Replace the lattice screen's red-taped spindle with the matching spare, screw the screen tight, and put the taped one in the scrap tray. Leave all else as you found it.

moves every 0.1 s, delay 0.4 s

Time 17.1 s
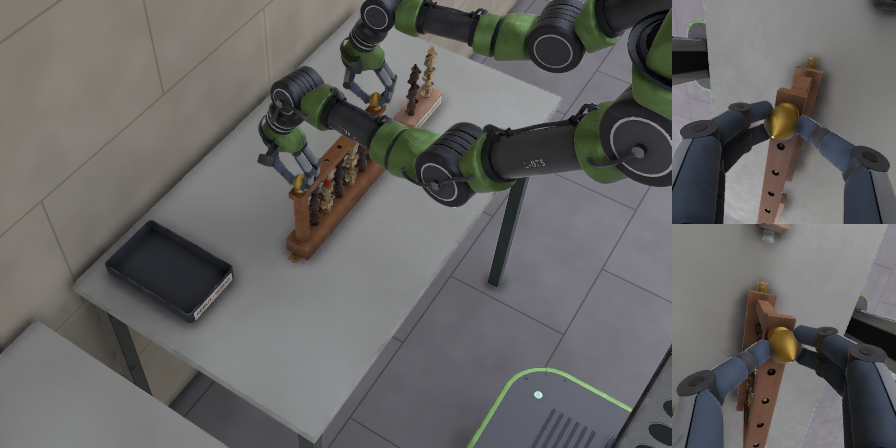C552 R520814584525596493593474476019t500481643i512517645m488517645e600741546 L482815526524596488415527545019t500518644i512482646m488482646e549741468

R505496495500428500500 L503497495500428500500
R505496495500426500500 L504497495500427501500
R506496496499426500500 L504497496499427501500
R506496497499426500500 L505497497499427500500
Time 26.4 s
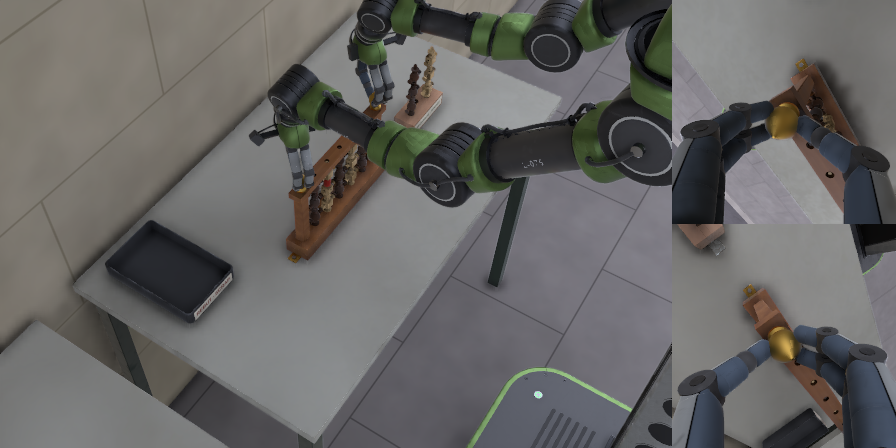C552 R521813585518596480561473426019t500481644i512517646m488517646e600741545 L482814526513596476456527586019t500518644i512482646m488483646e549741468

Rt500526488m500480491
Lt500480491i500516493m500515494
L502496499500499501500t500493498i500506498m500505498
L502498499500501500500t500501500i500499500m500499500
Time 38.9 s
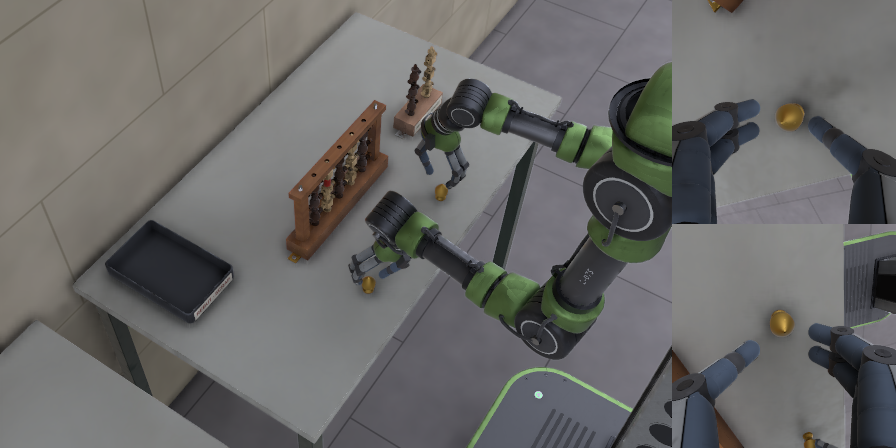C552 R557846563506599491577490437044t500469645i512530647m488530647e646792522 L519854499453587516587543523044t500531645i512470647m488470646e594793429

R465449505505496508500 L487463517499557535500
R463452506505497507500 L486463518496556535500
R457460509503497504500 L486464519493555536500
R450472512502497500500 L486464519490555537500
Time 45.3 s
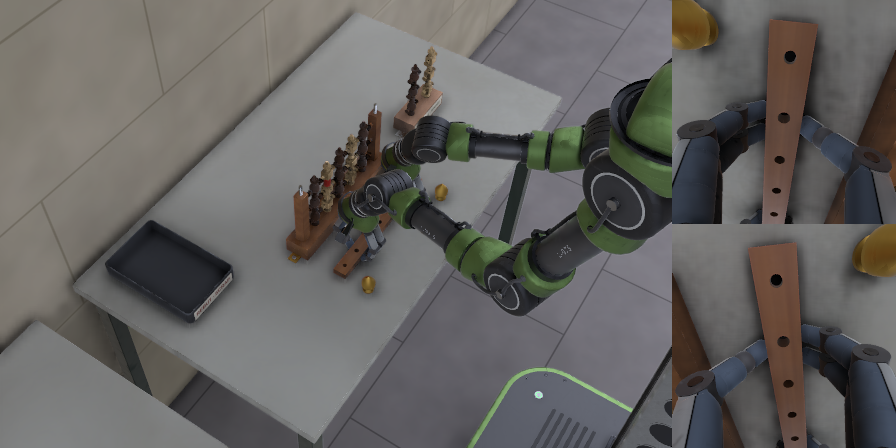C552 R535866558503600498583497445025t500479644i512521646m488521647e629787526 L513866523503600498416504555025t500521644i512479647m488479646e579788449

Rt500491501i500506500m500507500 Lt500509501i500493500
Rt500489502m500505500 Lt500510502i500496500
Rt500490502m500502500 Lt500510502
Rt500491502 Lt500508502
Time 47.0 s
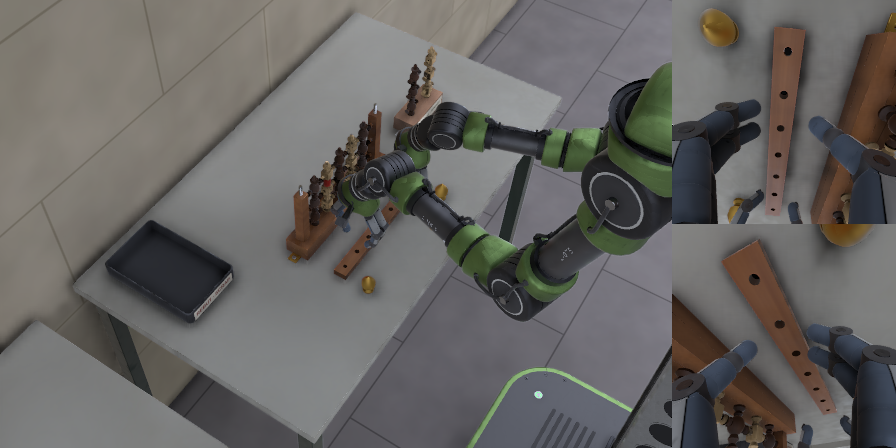C552 R536856558472594478551495414044t500468646i512529646m488529646e642791524 L513849523503600500416503555043t500531646i512471647m488471646e580789447

R523478522465558503500 L498455508505500498500
R524479524467559501500 L494458511504500498500
R525480525469560498500 L489461515504500498500
R525479526472561497500 L483469520
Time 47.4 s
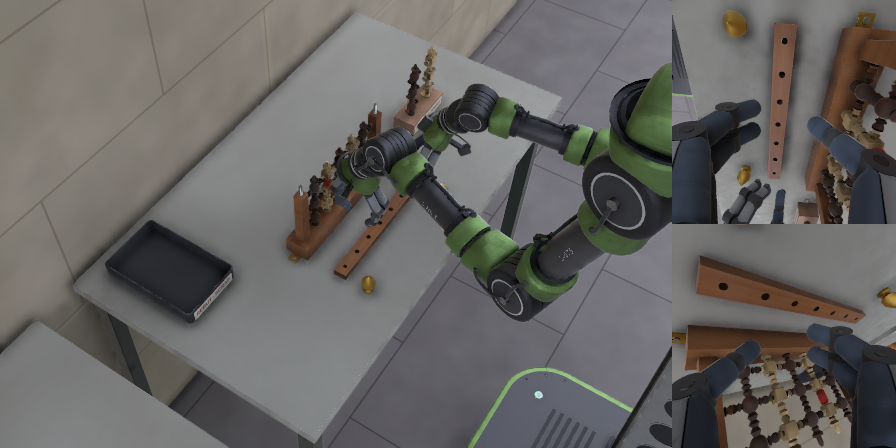C552 R540845563438574473493460409042t500470645i512529646m488529646e651793522 L512833526505600504416502555042t500530645i512471647m488471646e579788448

R525478527475563496500 L479478524502500499500
R525477529478564497500 L475488527
R524477531483565499500 L473495528501500500500
R523477533487566504500 L475499525
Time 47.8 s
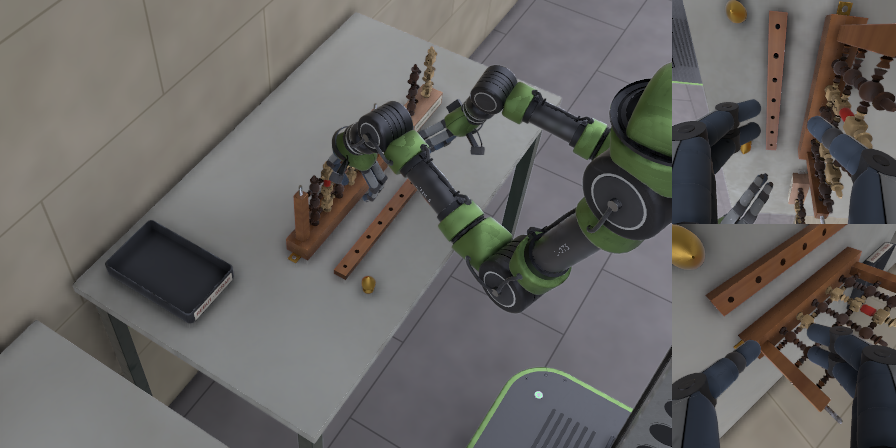C552 R548838572425566495442431457042t500470645i512529646m488529646e653793521 L509819530507599510416500555042t500530645i512471647m488471646e574785453

R521477534492566510500 L479501521
R520478535494565516500 L485501514
R518479535496564522500 L492500507
R515481535497562528500
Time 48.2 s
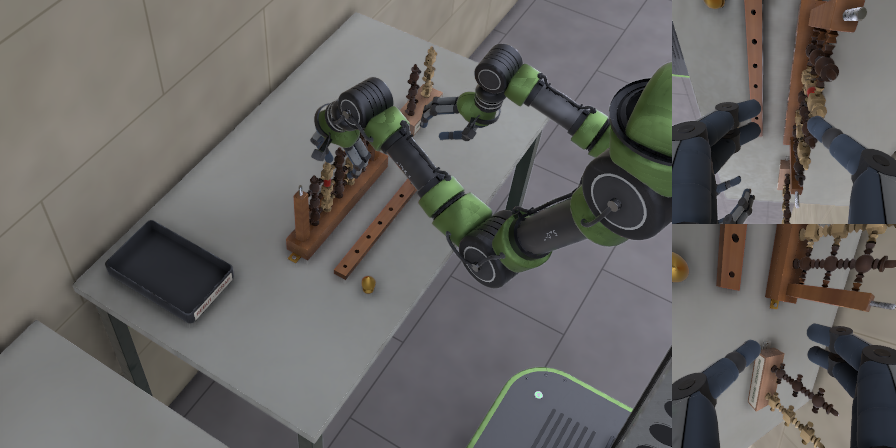C552 R557830583438571533434430527042t500470645i512529646m488529646e650792523 L500815540508599511416501555042t500530645i512471647m488471646e566779462

R513483534497560533500
R510484534494557536500
R507485534491556538500
R502486535486555538500
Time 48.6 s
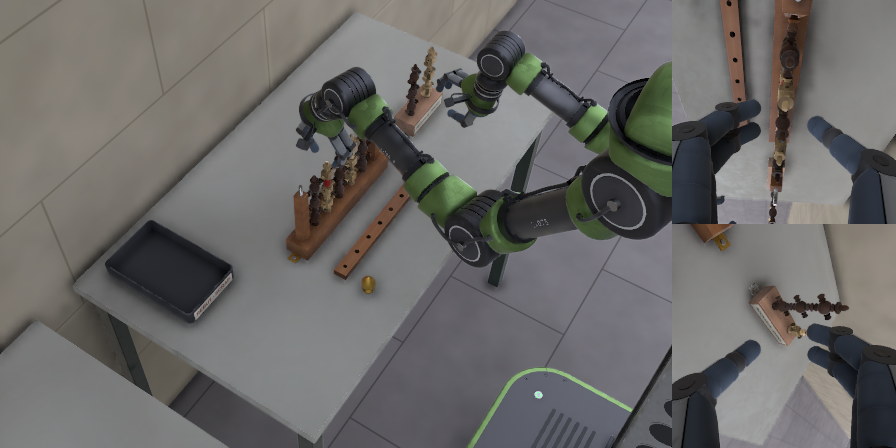C552 R563822597465565567488426566042t500470645i512529646m488529646e650792523 L495815545508599511416501555042t500530645i512471647m488471646e562776465

R498489536482554537500
R493491536477552536500
R489493537473551534500
R484495537468550530500
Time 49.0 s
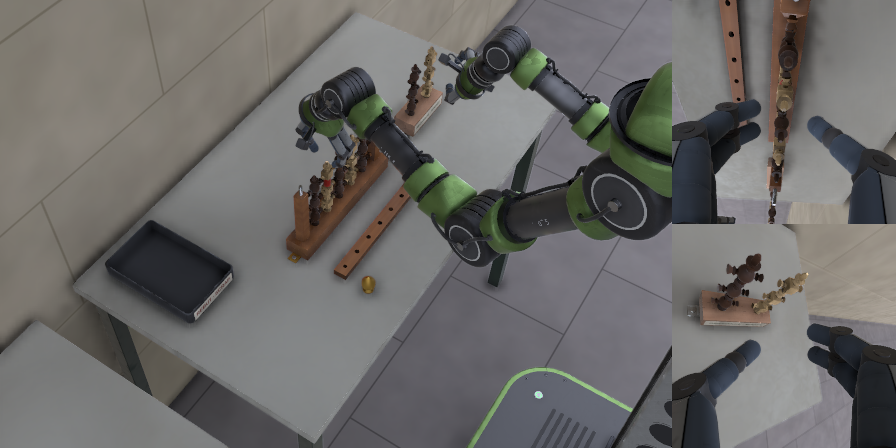C552 R567817610491562578563443553042t500470645i512529646m488529646e649792525 L495815545508599511416500555042t500530645i512471647m488471646e563776465

R481497536464548526500
R480498532464543520500
R482499527467537515500
R486499520474528510500 L501499499
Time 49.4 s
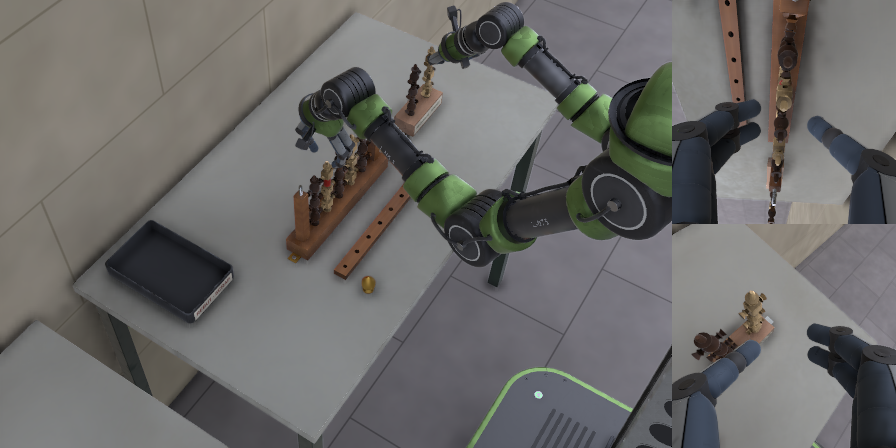C552 R564815623505582557599488508042t500470645i512529646m488529646e638788537 L495815545508599511416500555042t500530645i512471647m488471646e563776465

R490499513481520506500
R495499507488513503500
R498498503
hold
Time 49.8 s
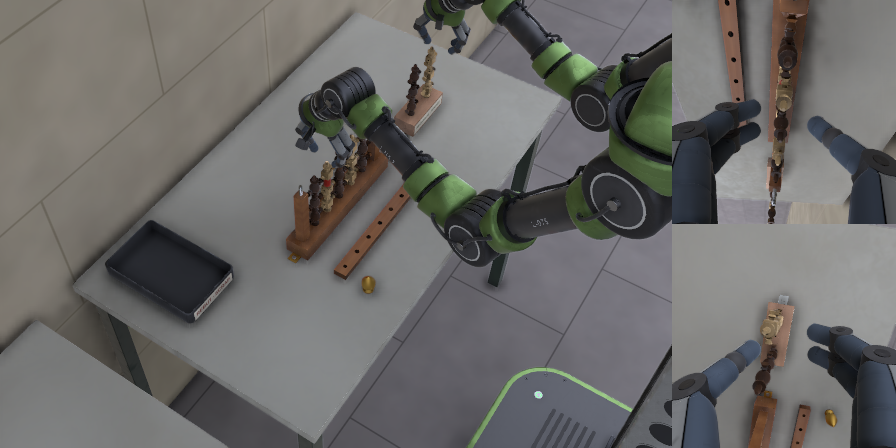C552 R557815633503599515591504459042t500470645i512529646m488529646e627778555 L495815545508599511416500555042t500530645i512471647m488471646e563776465

R500499499
hold
hold
hold
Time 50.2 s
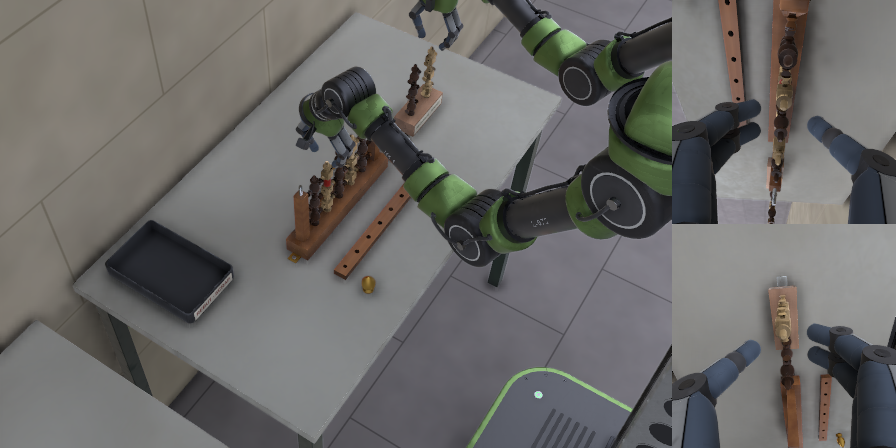C552 R555815636500600500584500445042t500470645i512529646m488529646e624774560 L495815545508599511416500555042t500530645i512471647m488471646e563776465

hold
R500499498 L500499498
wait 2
R500507498t500501500 L500508498t500499500i500501500
R500516498t500509498i500494499m500494499 L500517498t500491498i500507499m500506499
R500526497t500503500i500497500m500497500 L500526498t500497500i500504500m500503500
R500531498t500508498i500494499m500494499 L501530498t500493498i500506498m500506499
R500529498t500517495i500486497m500486497 L501529498t500484495i500513496m500513497
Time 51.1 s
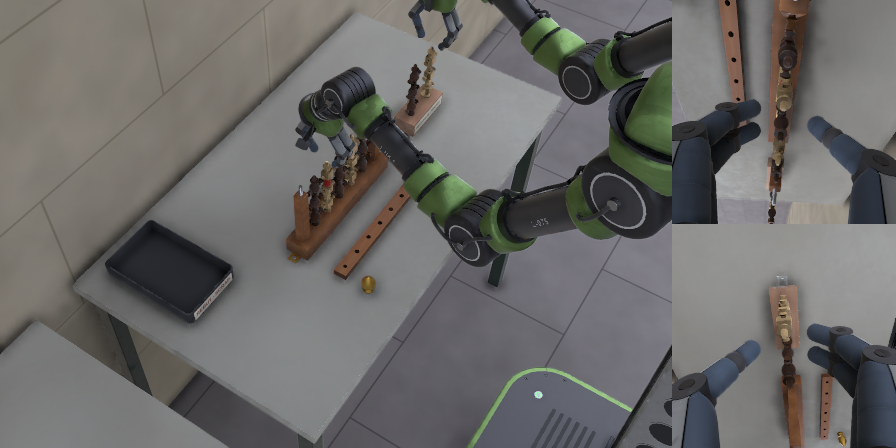C552 R555815636500600500584500445042t500470645i512529646m488529646e624775560 L495815545508599511416500555042t500530645i512471647m488471646e563776465

R500524498t500503500i500498500m500498500 L501524499t500501501i500499501m500500501
R501514498t500494502i500503501m500503501 L501515499501500500500
Rt500488503i500507502m500507502 Lt500510503i500493502
Rt500493502
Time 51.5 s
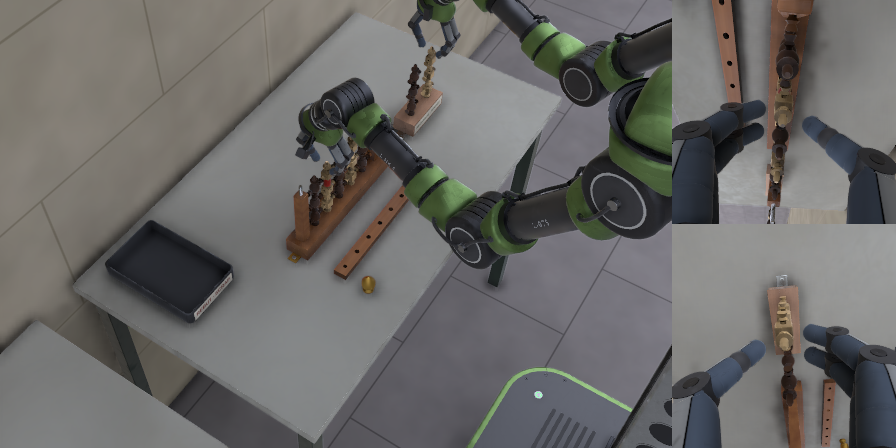C552 R555825636500600500584500445031t500477644i512524646m488524646e625775559 L495824545508599511416500555030t500524644i512477646m488476646e563777464

R500499499t500503501i500497501m500497501 Lt500496500i500505500m500504500
Rt500511500i500488500m500489500 Lt500488500i500512500m500512500
Rt500512500m500488500 L500499499
Rt500509497i500493498m500493498 Lt500496499i500504499m500504499
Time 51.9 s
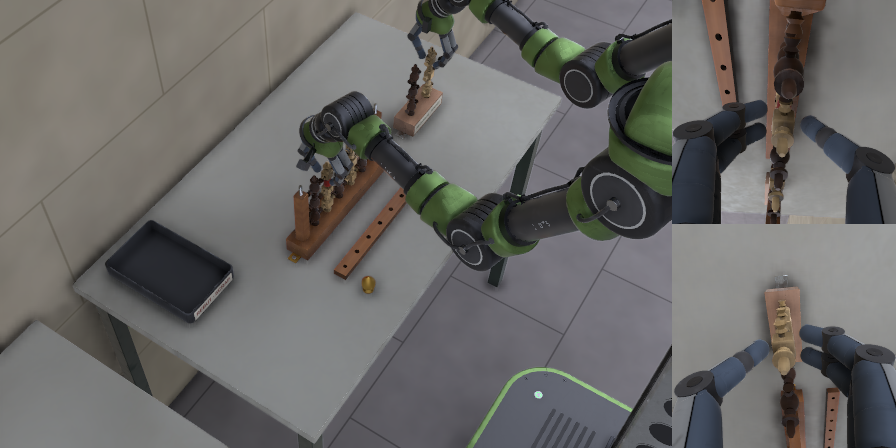C552 R555830636500600500584500445032t500475645i512524646m488524646e625776559 L495830545508599512416500555033t500526645i512476647m488476647e564777464

Rt500519491i500485494m500485494 Lt500487494i500511496m500511496
Rt500529483i500478489m500477489 Lt500477487i500518491m500519491
Rt500526486i500479490m500478490 Lt500473485i500521490m500522490
Rt500525486i500477489 Lt500473485i500522490m500523489
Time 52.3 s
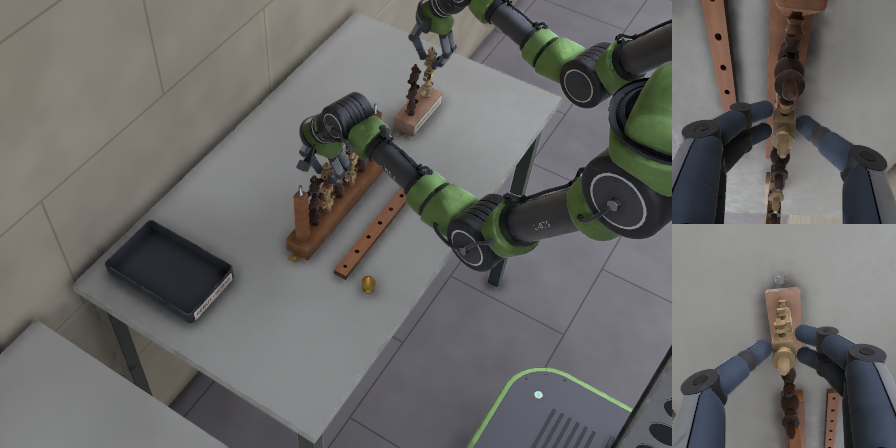C552 R555830636500600500584500445016t500483646i512516647m488516647e625776559 L495830545508599512416500555017t500517646i512484647m488484647e564777464

Rt500526486m500479490 Lt500472484i500523489m500524488
Ri500476489 Li500524489
hold
Lt500472484
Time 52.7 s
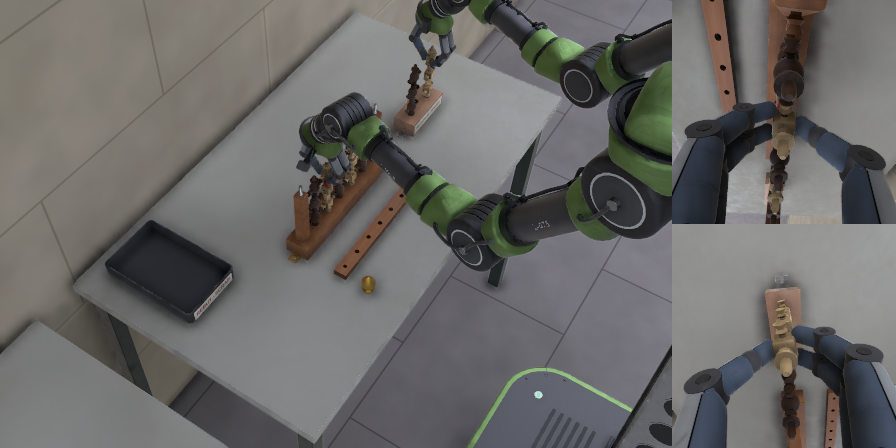C552 R555830636500600500584500445011t500486644i512515646m488513645e625776559 L495830545508599512416500555013t500515644i512485646m488485646e564777464

hold
hold
hold
R501497499 L500496499
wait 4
R501488498 L501489498
R501479498 L501481498
R502469497 L501473498
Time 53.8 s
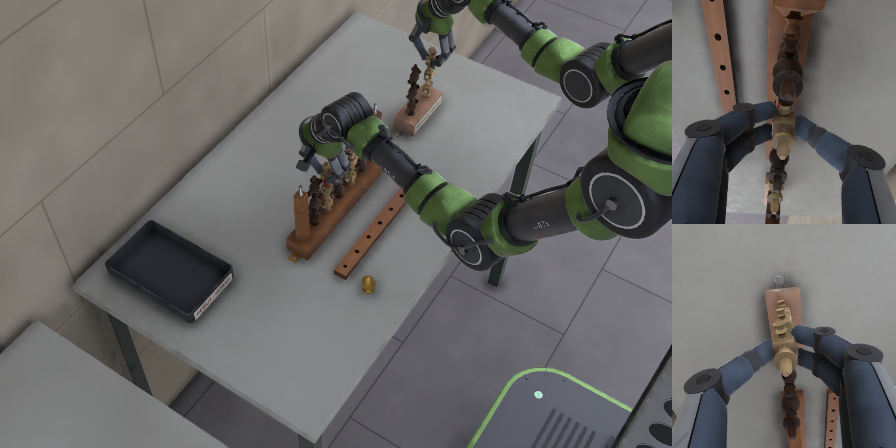C552 R555830636500600500584500445011t500486644i512515646m488513645e625776559 L495830545508599512416501555013t500515644i512485646m488485646e564777464

R506467493500498500500 L503470497
R517476482500495500500 L510471492
R528489470500490500500 L520481484500500501500
R536498458502483498500 L532490475
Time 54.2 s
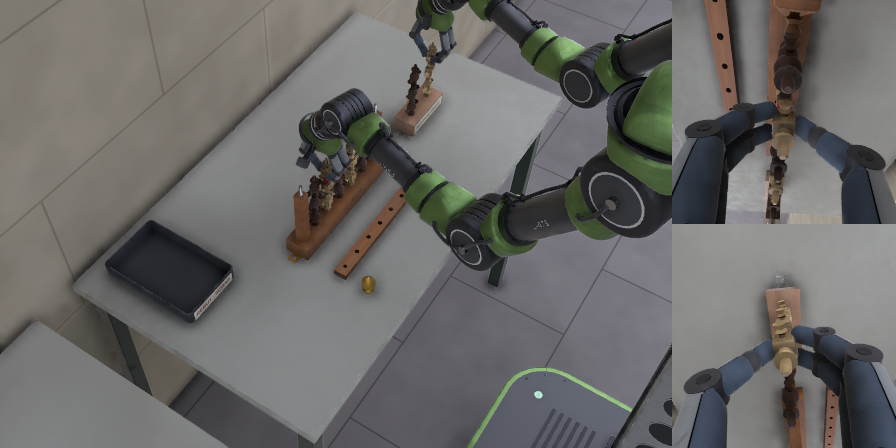C552 R555825636500600501584500445011t500486643i512515646m488514645e625776559 L495826545508599512416500555013t500515644i512485646m488485646e564777464

R538501451506475494500 L541497465499498503500
R530501447512462487500 L539501455497495509500
R520501445518451482500 L531505446494493516500
R508501448522443478500 L517510441490491523500
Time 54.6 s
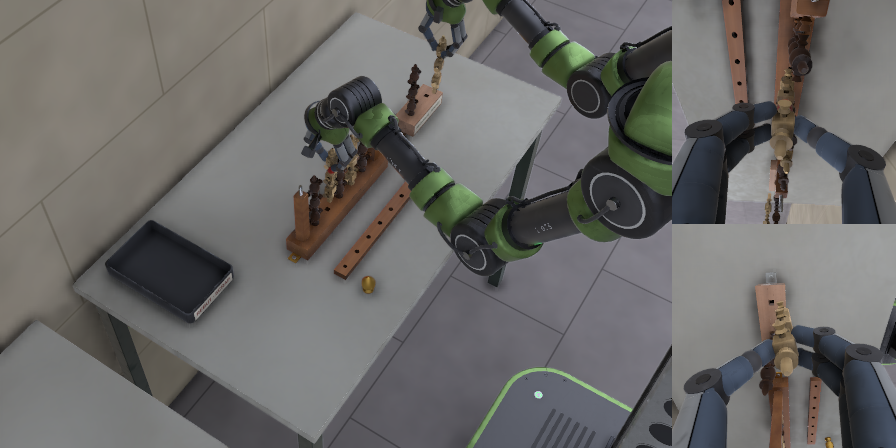C552 R563819627500600501589501455011t500486643i512515646m488514645e631781552 L501818541507599512416499555013t500515643i512485646m488485646e568780460

R500501452523440477500 L506513439487490527500
R496501455522438477500 L499515438484492529500
R495501456521437478500 L497516439482494530500t500473486i500525488m500525488
R495501456520436479500 L496519441478497530500
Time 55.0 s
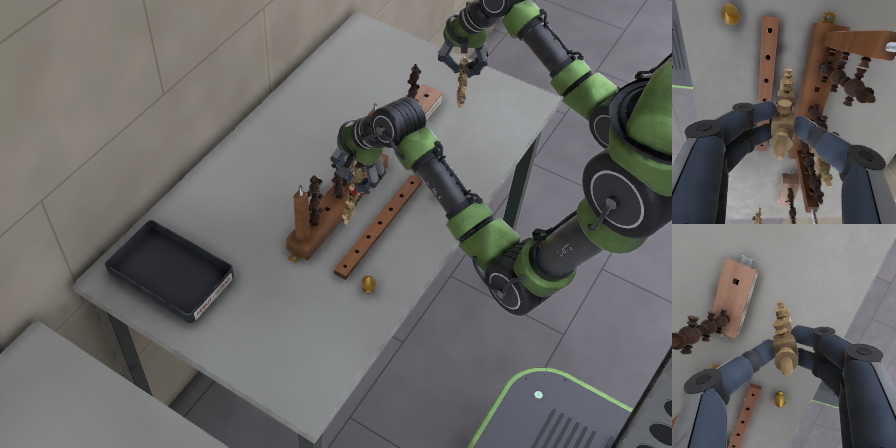C552 R572819610512596525599487505011t500486643i512515646m488514645e640789537 L512819524489599506414488549013t500515643i512485646m488485646e583790445

R496501456518435480500 L496522444475500529500
R496500456516435480500t500525487 L494526450474502525500
R495500456514434480500 L493528457474504522500
R492500457512434482500 L492531463474506519500
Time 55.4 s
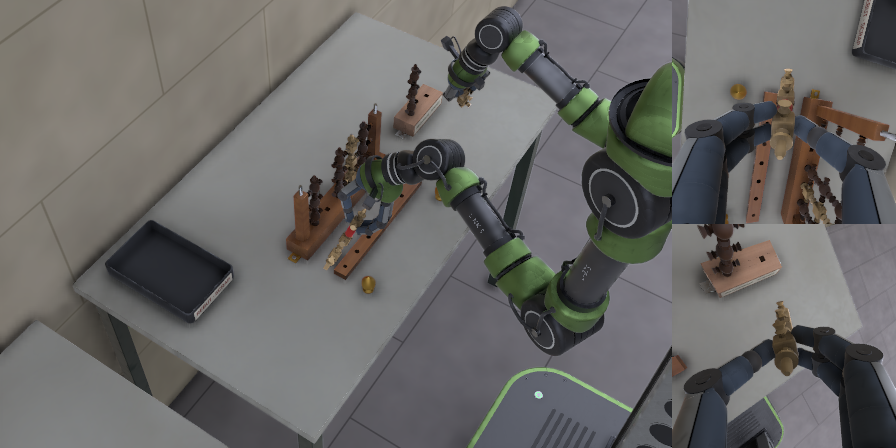C552 R570820595504582557563453562011t500486643i512515646m488514645e646792526 L510825502456588484418467547013t500515643i512485646m488485646e595793430

R490501458511433483500 L491533467473507517500
R487500459510432486500 L490536469472508514500
R483500460511432488500 L489538470471509512500
R478499463511432490500 L489540470471510509500
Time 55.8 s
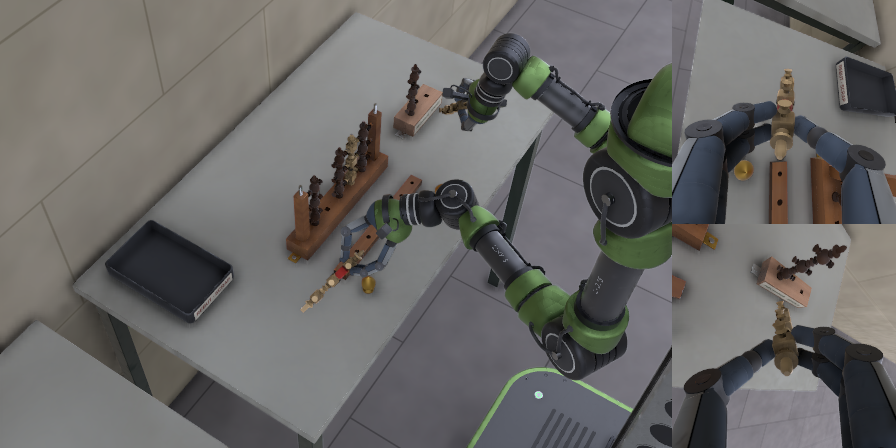C552 R567819580472573563491433574011t500486644i512515646m488514645e654793520 L507834485433564462430463561013t500515643i512485646m488485646e600793422

R474500465512432491500 L489540471472510507500
R469499468514432492500 L490536474476509505500
R466500471516431494500 L492531478480508503500
R463499474519432494500 L495524485487505501500
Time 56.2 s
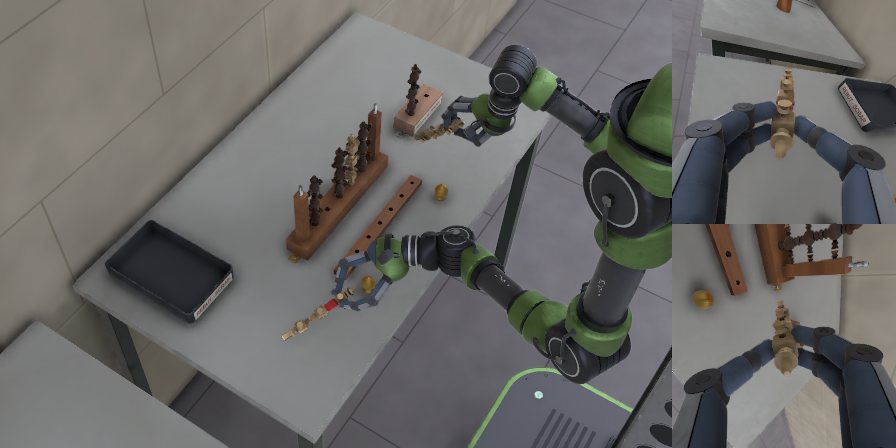C552 R561820565441572536434431531011t500486644i512515646m488514645e657793518 L503847474420537452442478579013t500515643i512485646m488485646e601793422

R462499476521433494500 L497519492492503500500
R462498476523434493500 L499515496
R462498477524435491500 L500513498
R462498477526436489500 L501508499
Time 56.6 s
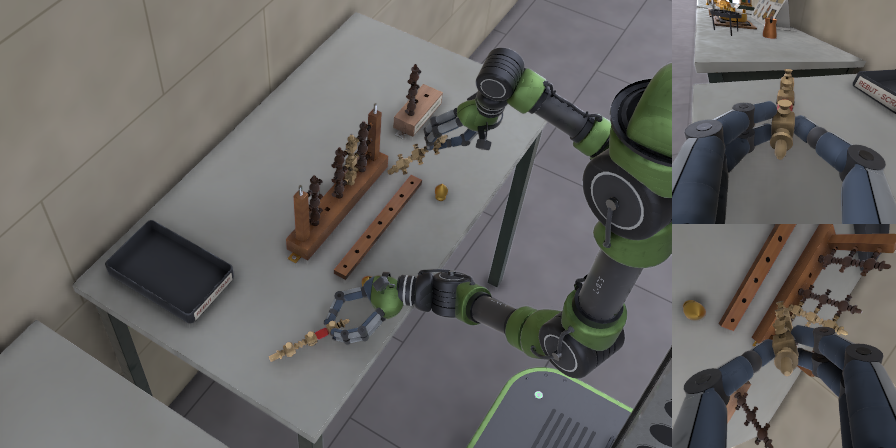C552 R549820554434575495433439459011t500486644i512515646m488514645e651793520 L500858466415521452451497587013t500515643i512485646m488485646e598793425

R462498477528436488500 L501504500
R461498478529437487500
R460498480529439486500
R458499484526445487500
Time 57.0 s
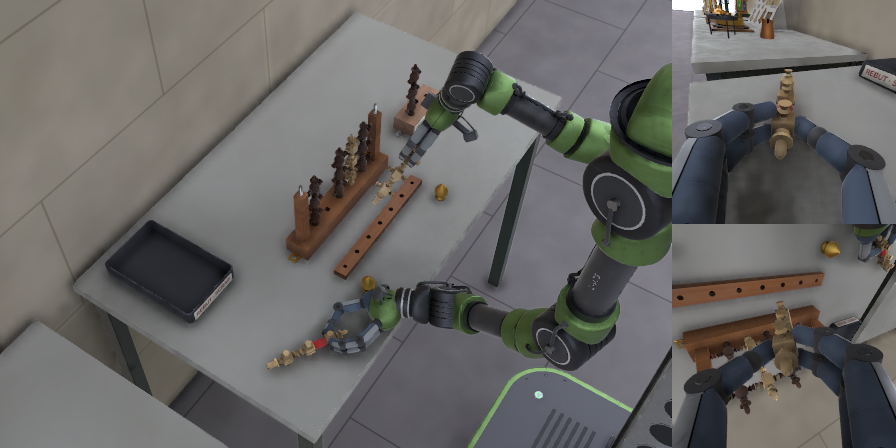C552 R533820544461588473492468406011t500486644i512515646m488514645e636790523 L499863465414519453452500588013t500515643i512485646m488485646e596793428

R457500490523452489500
R457502497517461493500
R459502503511470496500
R466502506505480498500
